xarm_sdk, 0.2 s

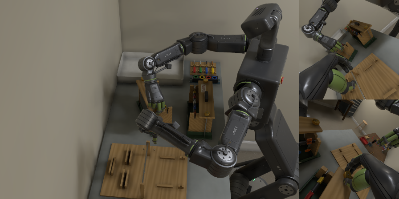R 429 180 172, 1 0 -100, -70 71 -1, 15, tips 13 31 124, 23 62 125, 6 62 124, -10 40 58, -21 40 53. L 341 408 244, 0 1 -100, -20 98 1, 31, tips 15 -24 124, 23 -70 125, 6 -69 125, -10 -40 66, -21 -39 59. Base. Camera -61 1376 1390, 30 -68 -67, -92 -40 -1
right.set_servo_cartesian([429.2, 179.6, 171.8, -179.6, 0.2, -135.3])
right.set_gripper_position(137)
right.move_thumb(13.5, 31.4, 123.8)
right.move_index(23.3, 62.0, 125.0)
right.move_middle(5.6, 61.7, 124.5)
right.move_ring(-9.6, 40.5, 58.1)
right.move_little(-21.2, 39.9, 52.8)
left.set_servo_cartesian([340.5, 408.0, 243.8, 179.7, 0.1, -168.6])
left.set_gripper_position(270)
left.move_thumb(15.2, -23.8, 124.4)
left.move_index(23.5, -69.7, 125.5)
left.move_middle(5.9, -68.9, 124.9)
left.move_ring(-9.6, -39.7, 66.2)
left.move_little(-21.0, -38.9, 59.2)
base.move(0.0, 0.0, 0.0)

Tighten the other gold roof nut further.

right.set_servo_cartesian([426.5, 179.2, 172.6, -179.6, 0.1, -149.3])
right.set_gripper_position(6)
right.move_thumb(17.9, 56.3, 114.3)
right.move_index(21.5, 48.9, 120.5)
right.move_middle(5.5, 51.6, 120.4)
right.move_ring(-10.1, 41.4, 57.0)
right.move_little(-21.0, 40.2, 52.1)
left.set_servo_cartesian([340.3, 408.0, 243.9, 179.7, 0.1, -168.6])
left.move_thumb(15.1, -23.9, 124.4)
left.move_index(23.4, -69.7, 125.5)
left.move_middle(5.8, -68.9, 124.9)
left.move_ring(-9.6, -39.7, 66.4)
left.move_little(-20.8, -38.9, 58.4)
base.move(-0.1, 0.1, 0.0)
